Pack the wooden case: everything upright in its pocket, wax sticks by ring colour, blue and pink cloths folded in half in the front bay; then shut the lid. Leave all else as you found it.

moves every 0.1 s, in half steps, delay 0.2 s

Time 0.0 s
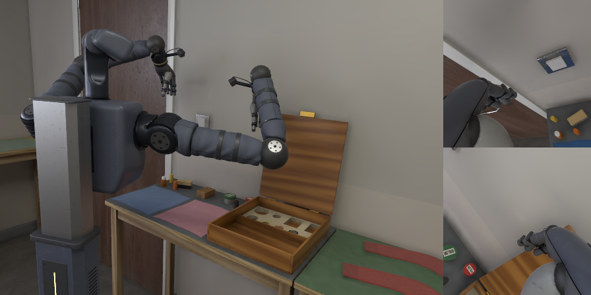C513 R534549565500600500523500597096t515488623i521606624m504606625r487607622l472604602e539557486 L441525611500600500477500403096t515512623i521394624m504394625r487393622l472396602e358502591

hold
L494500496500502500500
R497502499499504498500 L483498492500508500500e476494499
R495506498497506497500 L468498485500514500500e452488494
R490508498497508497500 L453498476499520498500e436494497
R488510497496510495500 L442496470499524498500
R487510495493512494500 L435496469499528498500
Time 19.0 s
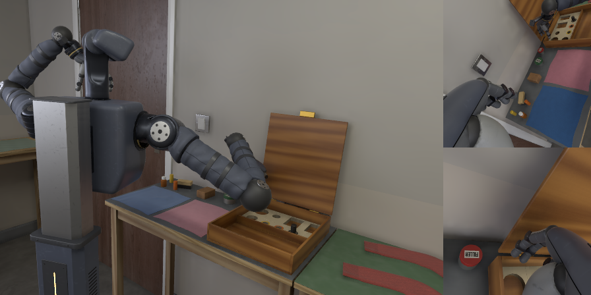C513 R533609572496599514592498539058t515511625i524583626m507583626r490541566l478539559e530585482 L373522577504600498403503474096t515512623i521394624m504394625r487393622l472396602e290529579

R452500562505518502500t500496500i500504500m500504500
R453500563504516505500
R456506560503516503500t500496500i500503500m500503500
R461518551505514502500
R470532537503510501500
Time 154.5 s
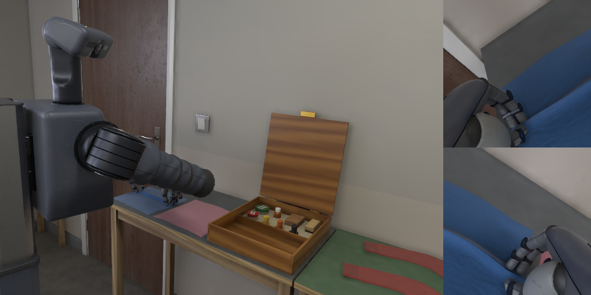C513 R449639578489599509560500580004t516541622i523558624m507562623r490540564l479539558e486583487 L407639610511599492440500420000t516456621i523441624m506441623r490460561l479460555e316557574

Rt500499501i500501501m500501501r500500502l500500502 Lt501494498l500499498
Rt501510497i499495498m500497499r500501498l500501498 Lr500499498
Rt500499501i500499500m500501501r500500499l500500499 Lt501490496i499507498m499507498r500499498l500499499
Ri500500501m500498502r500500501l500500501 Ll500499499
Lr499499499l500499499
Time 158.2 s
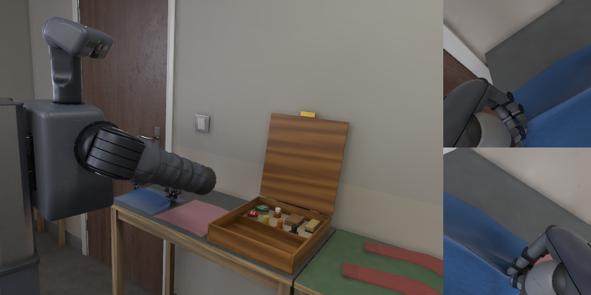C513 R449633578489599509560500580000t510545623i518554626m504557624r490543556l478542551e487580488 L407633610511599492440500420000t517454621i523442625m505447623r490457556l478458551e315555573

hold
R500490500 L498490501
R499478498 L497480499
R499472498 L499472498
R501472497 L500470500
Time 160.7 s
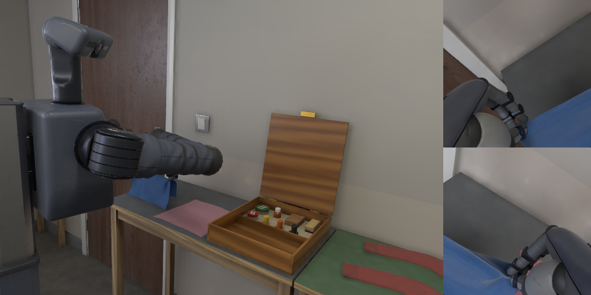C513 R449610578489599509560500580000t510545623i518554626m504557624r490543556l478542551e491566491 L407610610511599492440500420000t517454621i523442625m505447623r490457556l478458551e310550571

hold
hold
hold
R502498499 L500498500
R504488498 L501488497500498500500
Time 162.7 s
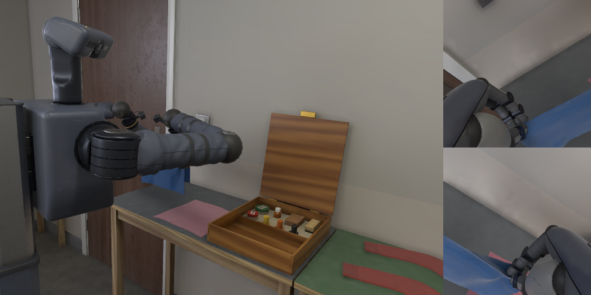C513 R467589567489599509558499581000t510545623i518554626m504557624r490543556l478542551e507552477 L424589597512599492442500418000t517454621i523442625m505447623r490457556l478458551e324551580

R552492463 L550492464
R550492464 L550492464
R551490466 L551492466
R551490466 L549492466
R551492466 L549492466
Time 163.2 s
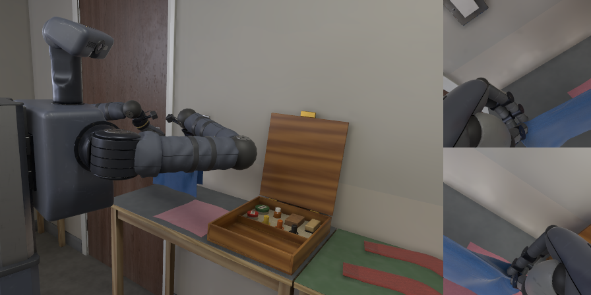C513 R480587557489599509558500581000t510545623i518554626m504557624r490543556l478542551e516553464 L437587587512599492442500418000t517454621i523442625m505447623r490457556l478458551e340553586

R552492463 L551492466
R552494463 L550492464
R552494465 L550494464
R551494466 L551494466
R551496466 L551494466
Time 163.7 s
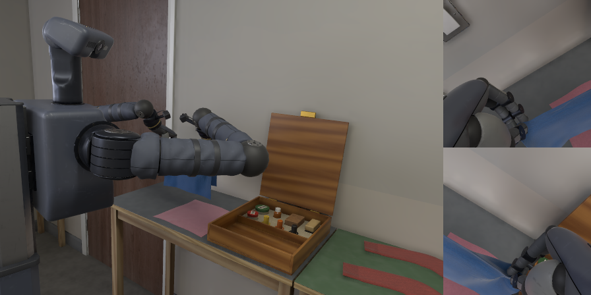C513 R494585547489599509558500581000t510545623i518554626m504557624r490543556l478542551e521553450 L451585577512599492442500418000t517454621i523442625m505447623r490457556l478458551e358553589

R551498466 L549496466
R552498463 L551498466
R552498465 L551500466
R552498465 L551500466
R552498465e505494450 L551498466
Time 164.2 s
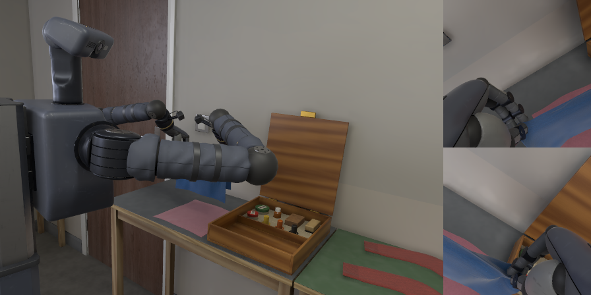C513 R508584537489599509558500581000t510545623i518554626m504557624r490543556l478542551e524554436 L465584568511599492442500418000t517454621i523442625m505447623r490457556l478458551e377553588

R551500466 L551498466
R551500466 L549500466
R550500464 L549500466
R552500465 L551500466
R552500465 L551500466
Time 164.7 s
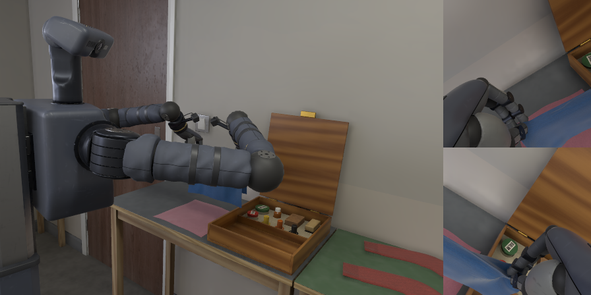C513 R522584528489599509558500581000t510545623i518554626m504557624r490543556l478542551e524554424 L479584558511599492442500418000t517454621i523442625m505447623r490457556l478458551e393552583

R552498465 L551500466
R551498466 L551500466
R551500466 L551498467
R552500465 L551498467
R551500466 L551500466
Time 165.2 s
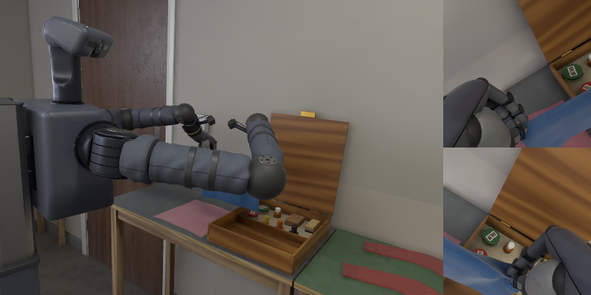C513 R536584518489599508558500581000t510545623i518554626m504557624r490543556l478542551e523554414 L494584548511599492442500418000t517454621i523442625m505447623r490457556l478458551e409551575

R552500465e497490477 L549500466
R551500466 L549500466
R551498466500500500500 L551500466
R550500464 L551498467
R552500465 L551500467e540484457
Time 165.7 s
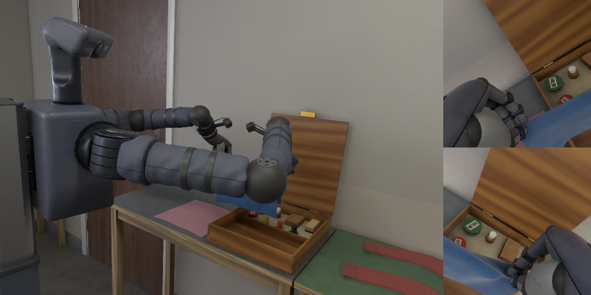C513 R550584508489599508558500581000t510545623i518554626m504557624r490543556l478542551e522553407 L508584538511599492442500418000t517454621i523442625m505447623r490457556l478458551e422549565

R551500466e499498492 L549502466e536468457
R547504467 L548504469e533462455
R539514475 L538512477e526478463
R530522483 L529522486e521502472
R517528493 L517528495
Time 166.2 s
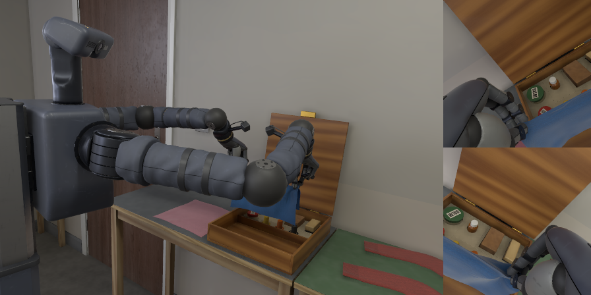C513 R564585499488599509558500581000t510545623i518554626m504557624r490543556l478542551e521553404 L521585529511599492442500418000t517454621i523442625m505447623r490457556l478458551e431543553

R506530500 L507530501
R501528502 L500530504
R501526502 L500528504
R501526502 L499526503
R501526502 L501526502
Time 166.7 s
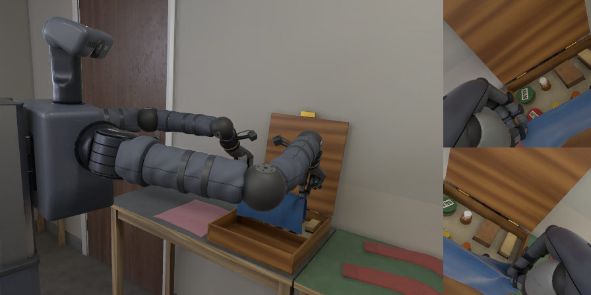C513 R567593497489599508558500581000t510545623i518554626m504557624r490543556l478542551e521556404 L525593528511599492442500418000t517454621i523442625m505447623r490457556l478458551e433547550

R500524500 L502524504
R500520500 L499520503
L498510501
R500502500 L498502501
hold
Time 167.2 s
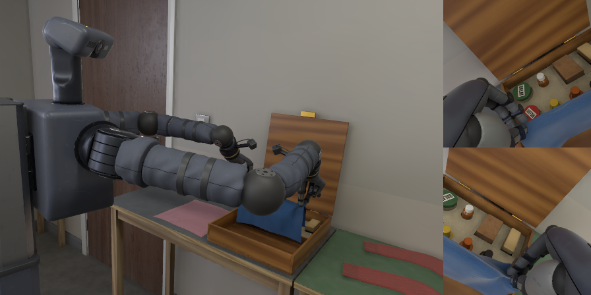C513 R568599498489599508558500581000t510545623i518554626m504557624r490543556l478542551e521557404 L525599528511599492442500418000t517454621i523442625m505447623r490457556l478458551e433550550

hold
hold
hold
hold
hold
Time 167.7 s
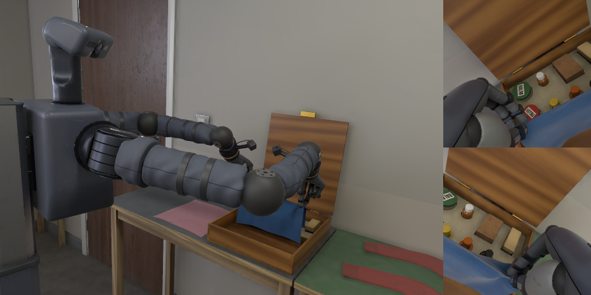C513 R568599498489599508558500581000t510545623i518554626m504557624r490543556l478542551e521557404 L525599528512599492442500418000t517454621i523442625m505447623r490457556l478458551e433550550

hold
hold
hold
R504502505 L502502506
R507504510 L507504510
R510506513 L508506514
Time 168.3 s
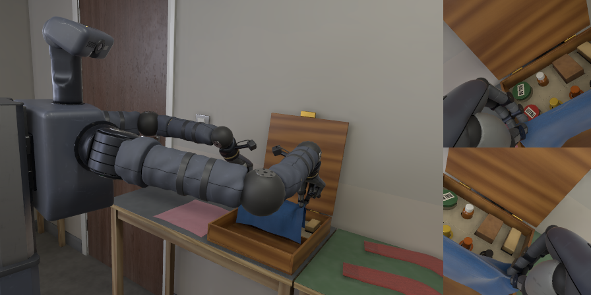C513 R568599498489599508558500581000t510545623i518554626m504557624r490543556l478542551e521558405 L525599528512599492442500418000t517454621i523442625m505447623r490457556l478458551e433550550

R510506513 L508508514
R509508511 L508508514
R507510510 L507510510
R504512505 L502512506
R500514500 L501514502
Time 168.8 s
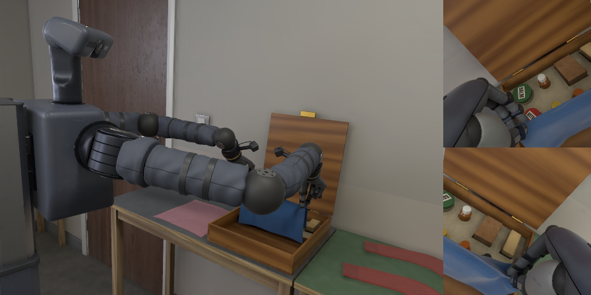C513 R570601501488599508558500581000t510545623i518554626m504557624r490543556l478542551e522559409 L527601532511599492442500418000t517454621i523442625m505447623r490457556l478458551e433551550

R498514496 L497514497
R494514492 L492514492
R490512487 L491514489
R489512485 L488512488
R491512484 L487512486
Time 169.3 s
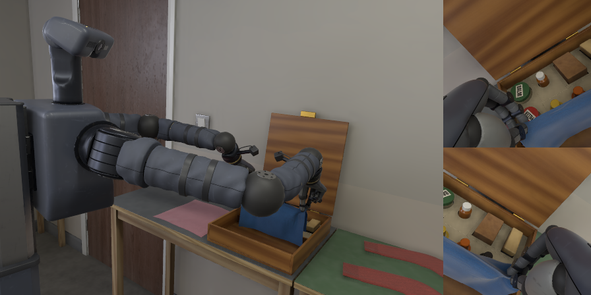C513 R570605501489599508558500581000t510545623i518554626m504557624r490543556l478542551e521560407 L527605531512599492442500418000t517454621i523442625m505447623r490457556l478458551e433553550

R489512485 L489512485
R489512485 L490512487
R489514485 L489514485
R489516485 L487516486
R489516485 L487516486
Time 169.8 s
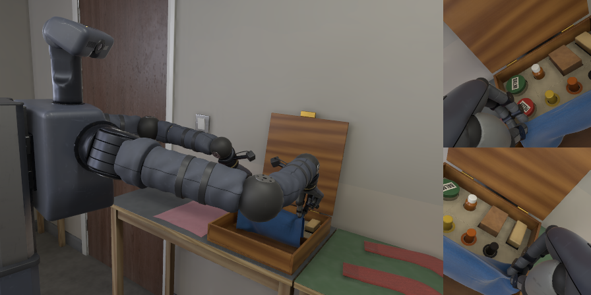C513 R567609496489599508558500581000t510545623i518554626m504557624r490543556l478542551e520561402 L524609527512599492442500418000t517454621i523442625m505447623r490457556l478458551e433554550

R489518485 L490518487
R492518486 L490520487
R492520486 L489520485
R490520487 L490518487
R490520487 L490518487e496522500
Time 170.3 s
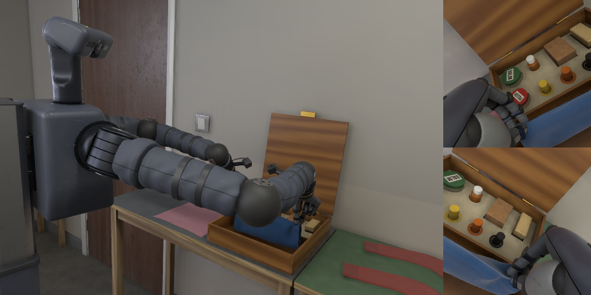C513 R564614493489599508558500581000t510545623i518554626m504557624r490543556l478542551e518561398 L521614523512599492442500418000t517454621i523442625m505447623r490457556l478458551e433557550

R491520484 L488520488e494530500
R489518485 L488520488e498528496
R490518487 L490520487e497524497
R492518486 L490518487e498518496
R493514488 L492514491e497512499
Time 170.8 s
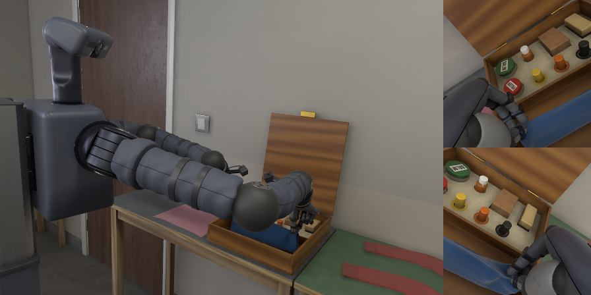C513 R561619489489599508558500581000t510545623i518554626m504557624r490543556l478542551e517562394 L518619519511599492442500418000t517454621i523442625m505447623r490457556l478458551e432564549

R495508493 L495508493
hold
hold
hold
R498506494 L497506497
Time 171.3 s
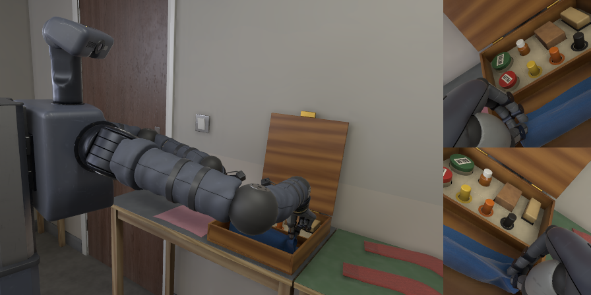C513 R560622487489599508558500581000t510545623i518554626m504557624r490543556l478542551e516562393 L517622517512599492442500418000t517454621i523442625m505447623r490457556l478458551e432565549

R493512490 L492512491
R490516487 L490516487
R489518485 L490518487
R489520485 L487518486
R490518487 L487518486
R492516486 L490518487e498518494
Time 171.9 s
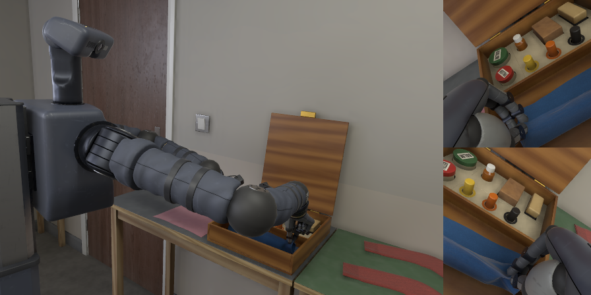C513 R558626484489599508558500581000t510545623i518554626m504557624r490543556l478542551e514562390 L515626514512599492442500418000t517454621i523442625m505447623r490457556l478458551e432568548

R492516486 L491516489e494524496
R493516488 L492514491e494524496
R494514492 L492514492e494522496
R494512492 L492514492e496516495
R495510493 L495512493
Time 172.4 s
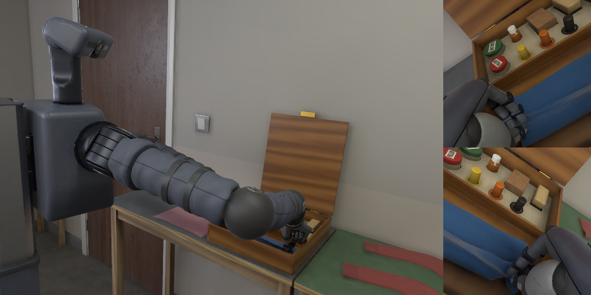C513 R556631481489599508558500581000t510545623i518554626m504557624r490543556l478542551e513562387 L513630511512599492442500418000t517454621i523442625m505447623r490457556l478458551e431573546

R498506494 L497506497
R499502498
hold
hold
R501498502t508525488 L501500502t500483493i498512496m500506497
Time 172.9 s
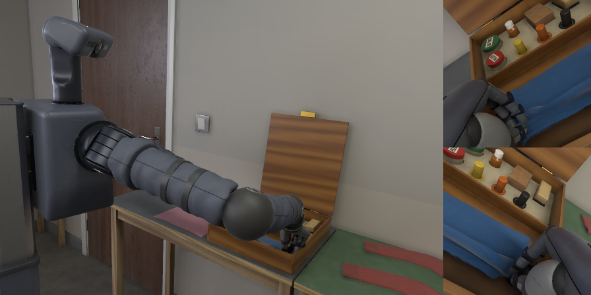C513 R555632479489599508558500581000t510545623i518554626m504557624r490543556l478542551e513562387 L512632510512599492442500418000t517454621i523442625m505447623r490457556l478458551e430575546

R503498503t507518493i502486495m501492497r500500502l500499501 L502498504t500486494i498511496m500505497
R503498503t506502499i504496498m502498500r500499504l501499503 L502498504t499491497i499508497m500503499r500501502l500500501
R502498506t505493501i503502499m502500501r500499506l501497506 L502498506t498504501i500502499m501497501r500502506l501502505
R502498506t504488501i502509500m501504501r500499504l501498507 L502498506t498512502i500498500m501493502
R502498506t503491501i501507499m500501501 L502498504t497514503i500498500m501493502r500501508l501502506
